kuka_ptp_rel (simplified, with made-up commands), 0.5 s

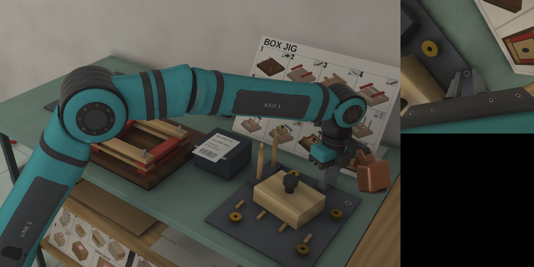R joints 46 29 75 0 76 78, 664 -633 22, 0 0 -100, 83 -56 0, 23. Base. Camera -252 -759 730, 74 40 -54, 47 -88 -1

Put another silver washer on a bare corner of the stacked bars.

PTP_REL {A1 0.03, A2 0.07, A3 -0.01, A4 0.06, A5 -0.02, A6 -0.07}
GRIP(0.1)
